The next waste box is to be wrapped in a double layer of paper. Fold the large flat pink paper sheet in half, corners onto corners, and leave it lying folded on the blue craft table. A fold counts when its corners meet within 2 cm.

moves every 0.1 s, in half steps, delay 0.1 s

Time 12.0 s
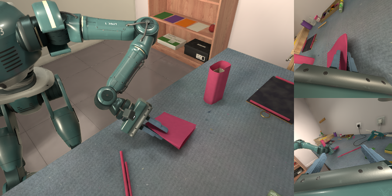C541 R407590313600508499499510401110e316645341 L510635354582552476443571459018e498584432

hold
hold
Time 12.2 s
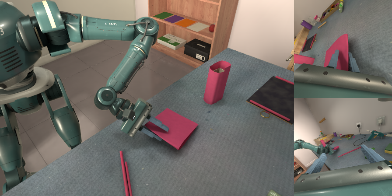C541 R407590313600508499499510401110e316645341 L510635354582552476443571459031e498584432

hold
L496500495499500502504
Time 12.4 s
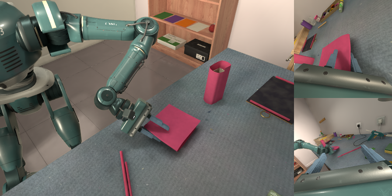C541 R407590313600508499499510401110e316645341 L510635354582552476443571459034e498584432

L489500482498500503500
L485500474492496507500
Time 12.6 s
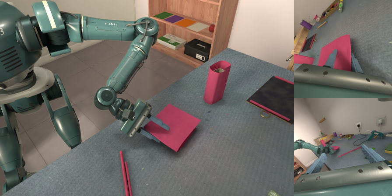C541 R407590313600508499499510401110e316645341 L510635353581553476442570458038e498584431

L485498476486490512500
L488498479481488518500
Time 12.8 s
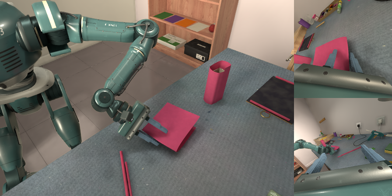C541 R407590313600508499499510401110e316645341 L508635350580554475441567454038e498585429

L488498479476488522500
L488498479475486524500
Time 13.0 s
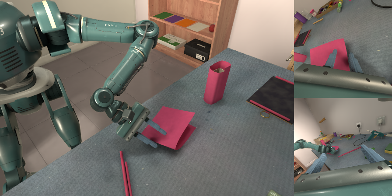C541 R407590313600508499499510401110e316645341 L507635348577559475438558447038e498585427

L490496477476486522500
L488496476476486522486
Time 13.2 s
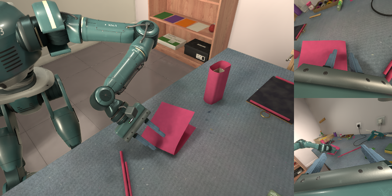C541 R407590313600508499499510401110e316645341 L505635345573563473437547438038e498585427

L490498477478486523500
L492496477478486523473
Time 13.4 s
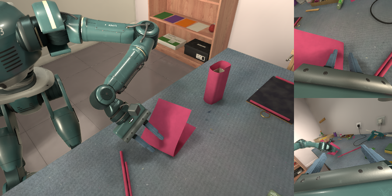C541 R407590313600508499499510401110e316645341 L504634343569567471437535431031e498585426

L495494476476486522500
L497494478476488522483
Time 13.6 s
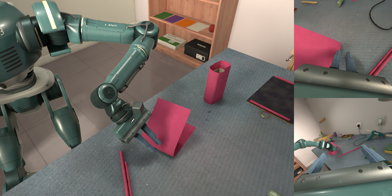C541 R407590313600508499499510401110e316645341 L503634340564570468438523425013e498585426

L500492480478488519500
L504492485484490515500
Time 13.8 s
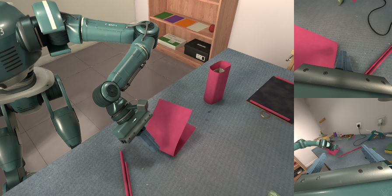C541 R407590313600508499499510401110e316645341 L503633338560572465440511421000e498585427

L506492489489494512500
L505496496492496507500
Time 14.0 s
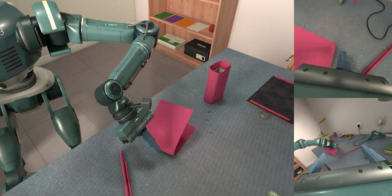C541 R407590313600508499499510401110e316645341 L503632336557574463443503418000e498585427

hold
L500500500
